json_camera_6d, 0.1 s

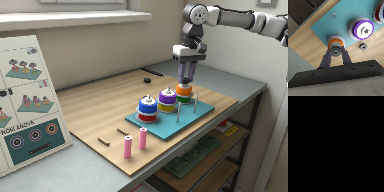R 149 -61 880, -7 91 41, -89 13 -44, 31. Base. Camera 404, 7 -91 -41
{"arm": {"position": [0.149, -0.061, 0.880], "rotation": [0.453, 0.398, -0.798, -0.889, 0.131, -0.439], "gripper": 0.031}, "base": [0.000, 0.000, 0.000]}

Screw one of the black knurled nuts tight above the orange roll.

{"arm": {"position": [0.149, -0.061, 0.880], "rotation": [0.010, 0.414, -0.910, -0.998, -0.059, -0.037], "gripper": 0.022}, "base": [0.000, 0.000, 0.000]}
